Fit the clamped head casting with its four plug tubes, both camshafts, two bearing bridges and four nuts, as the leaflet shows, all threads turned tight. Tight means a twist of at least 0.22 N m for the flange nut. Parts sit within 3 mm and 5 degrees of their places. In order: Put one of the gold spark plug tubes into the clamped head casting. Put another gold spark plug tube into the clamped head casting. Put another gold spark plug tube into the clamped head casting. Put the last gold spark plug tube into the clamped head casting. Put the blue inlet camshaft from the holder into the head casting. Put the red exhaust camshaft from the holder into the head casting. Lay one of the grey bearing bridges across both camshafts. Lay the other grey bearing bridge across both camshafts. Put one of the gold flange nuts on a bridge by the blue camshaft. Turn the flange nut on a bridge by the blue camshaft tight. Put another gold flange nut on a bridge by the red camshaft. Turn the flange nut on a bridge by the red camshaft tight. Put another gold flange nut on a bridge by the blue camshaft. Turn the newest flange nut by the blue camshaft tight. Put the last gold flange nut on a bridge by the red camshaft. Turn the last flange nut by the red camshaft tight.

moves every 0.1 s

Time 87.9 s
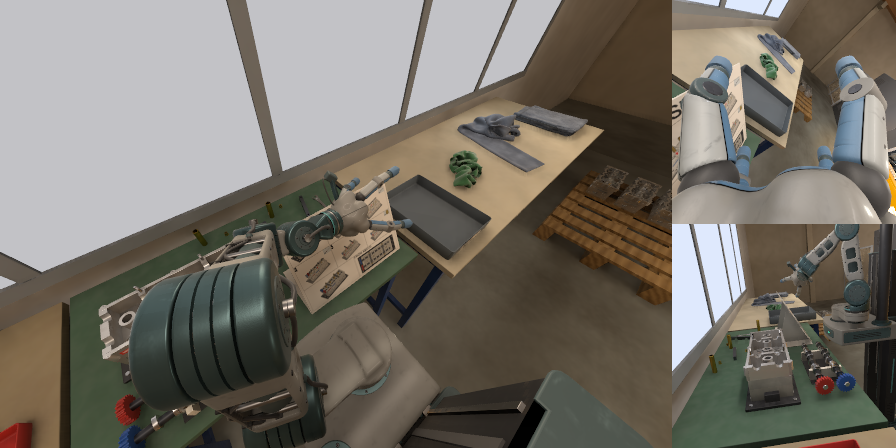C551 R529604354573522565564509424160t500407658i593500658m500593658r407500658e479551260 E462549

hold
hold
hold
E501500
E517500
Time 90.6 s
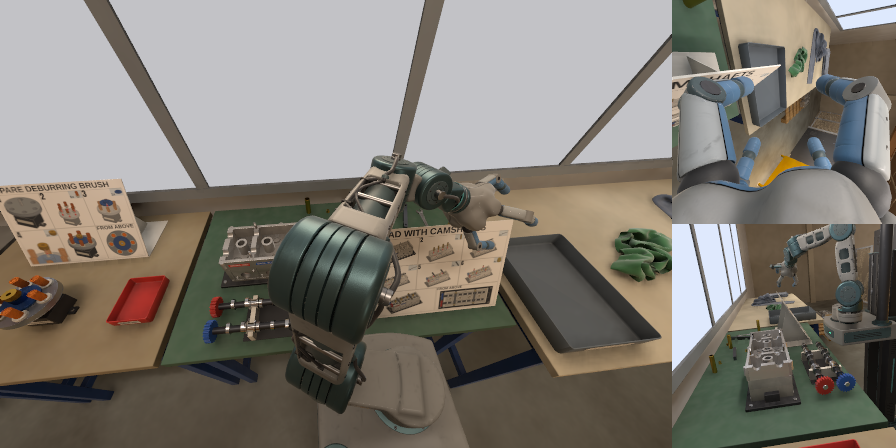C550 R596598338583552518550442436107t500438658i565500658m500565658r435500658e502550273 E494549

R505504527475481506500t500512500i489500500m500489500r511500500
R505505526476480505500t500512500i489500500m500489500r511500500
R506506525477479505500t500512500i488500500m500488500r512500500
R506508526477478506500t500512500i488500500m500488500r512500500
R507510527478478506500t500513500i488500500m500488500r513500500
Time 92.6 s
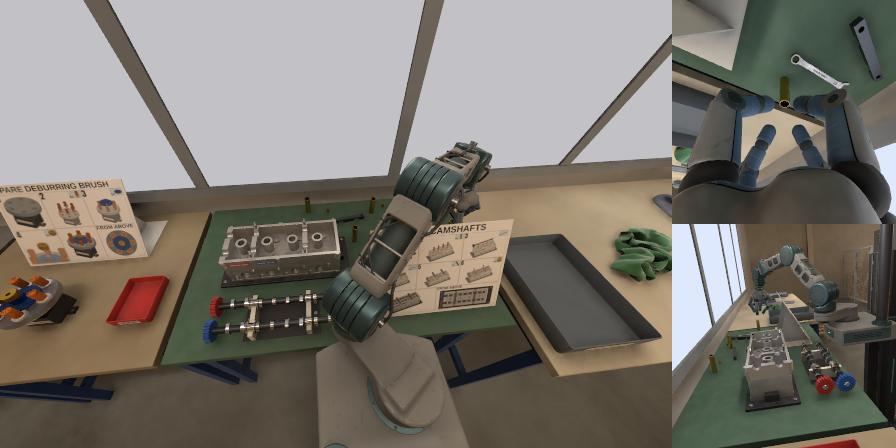C550 R609650389525595519512478597041t500470657i530500657m500530657r470500657e544569326 E494549

R502515502500498500500e504508503
R501510501e502506501
R500504500500499500500e501503501
R500501500e500500500
Re499502499
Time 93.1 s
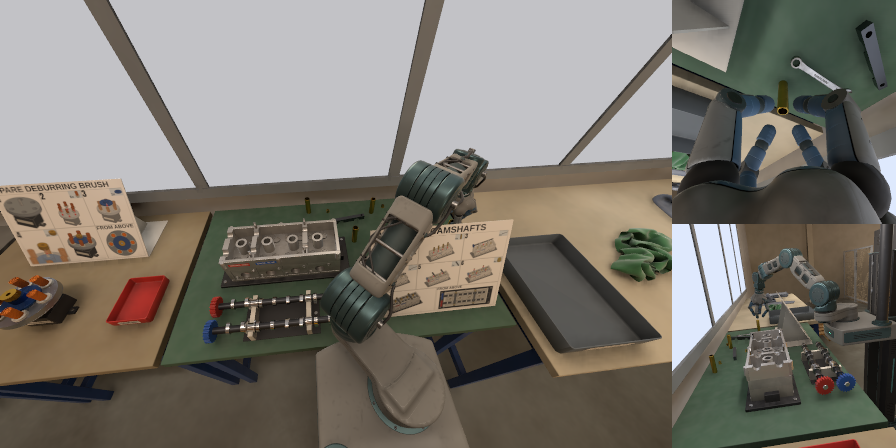C550 R609654389525595519509478597041t500470657i530500657m500530657r470500657e545572327 E494549

hold
hold
R505508503
R510516506
R513523508
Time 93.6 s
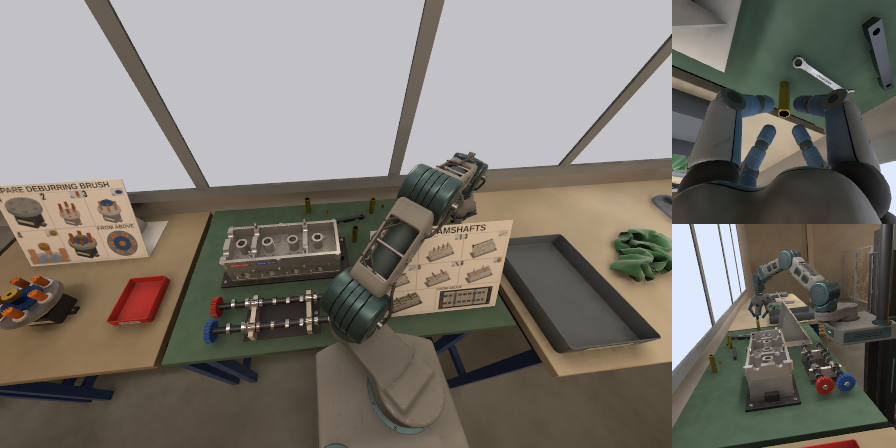C550 R611659390525595519509478597041t500470657i530500657m500530657r470500657e547575329 E494549

R512526508501500500500
R508524506
R506518504t500504500i497500500m500497500r504500500
R503512502t500502499i496500499m500496499r504500499
R502508501t500503500i497500500m500497500r503500500
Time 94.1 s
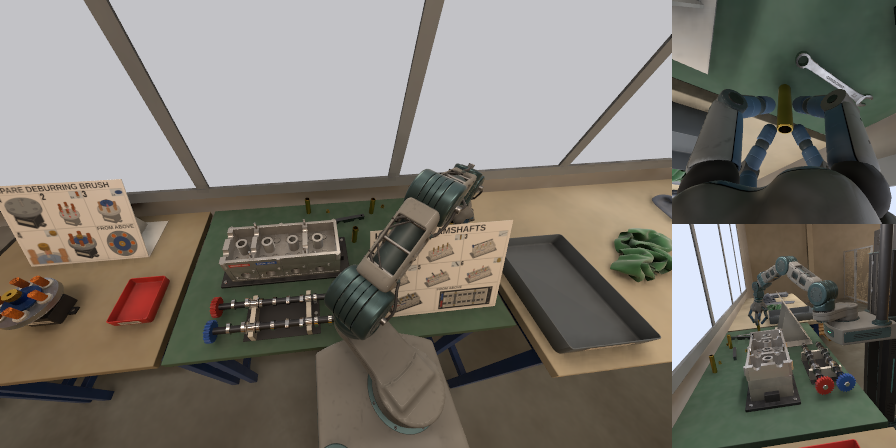C550 R615670393525595520509478597037t500472657i528500657m500528657r472500657e552581333 E494549

R501504501t500502499i496500499m500497499r503500499
Rt500501501i499500501m500499501r500500501
Rt500501500i497500499m500497499r504500499
Rt500503501i497500501m500498501r503500501
Rt500504500i496500500m500496500r504500500
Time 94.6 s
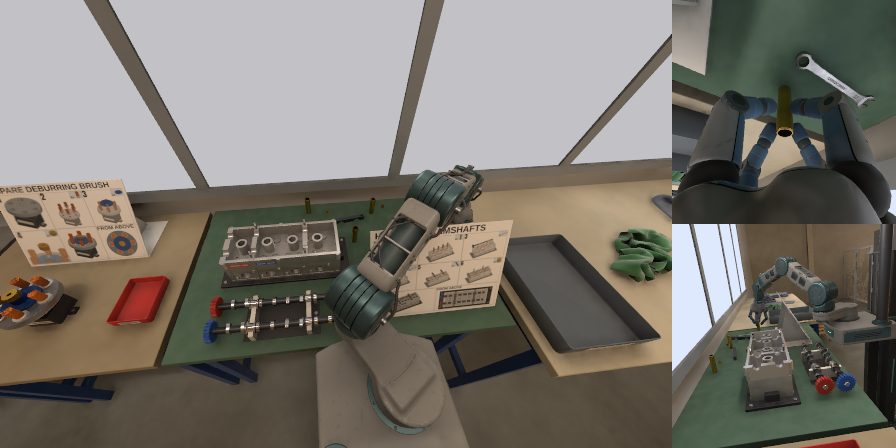C550 R616671394525595520509477597032t500474657i524500657m500525657r476500657e553581333 E494549

Rt500504500m500497501r503500501
Rt500505500i496500500m500496500r504500500
Rt500505500i496500500m500496500r505500500
Rt500505500i496500500m500495500r505500500
Rt500505500i495500500r505500500
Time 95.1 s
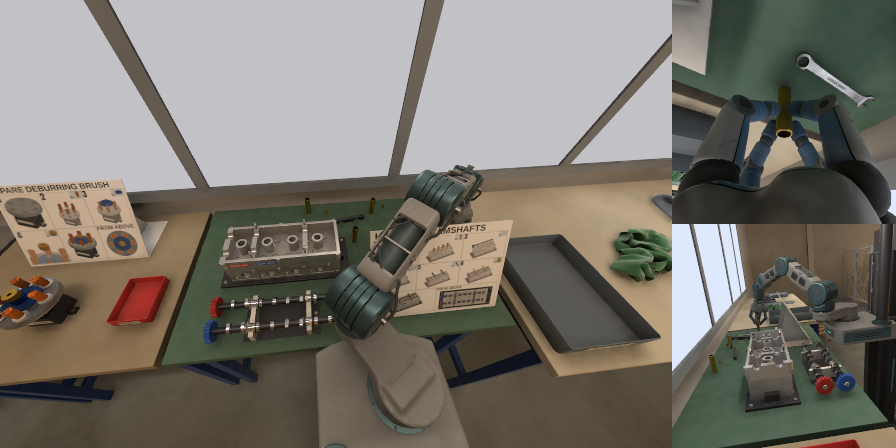C550 R616671394525595520509477597020t500481658i520500658m500520658r481500658e553581333 E494549

Rt500501499i498500499m500499499r502500499
Rt500504498i493500497m500494497r506500497
Rt500506496i489500494m500489494r511500494
Rt500508496i488500493m500488494r512500493
Ri488500494r512500494
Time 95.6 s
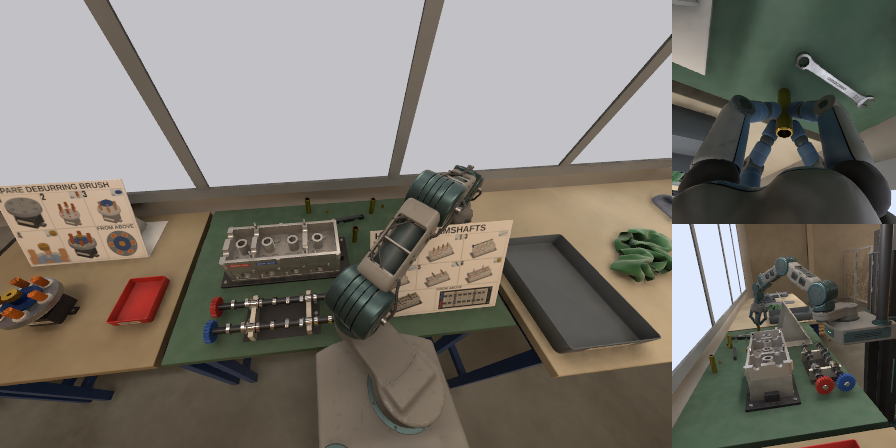C550 R616671394525595520509478597017t500482657i519500657m500518657r482500657e553581333 E494549

Rm500490495
Rr511500495
hold
R500498500
R500488500
R499477500
R492464500500497501500
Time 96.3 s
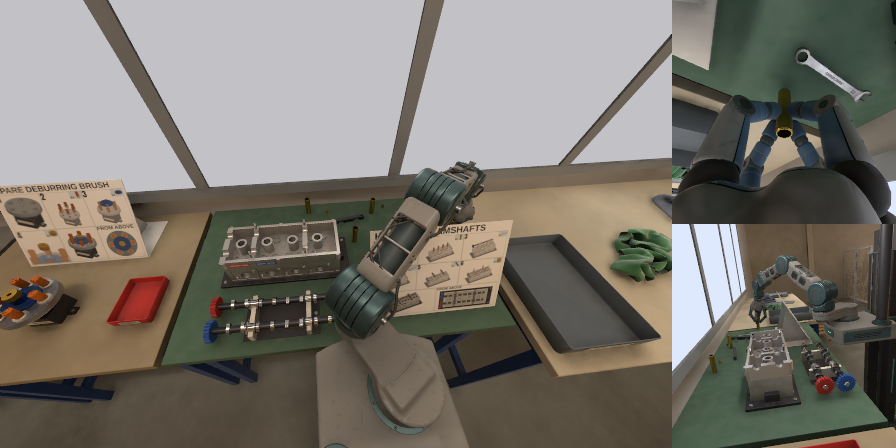C550 R615666394525595520509477597017t500482657i519500657m500518656r482500657e552579332 E494549

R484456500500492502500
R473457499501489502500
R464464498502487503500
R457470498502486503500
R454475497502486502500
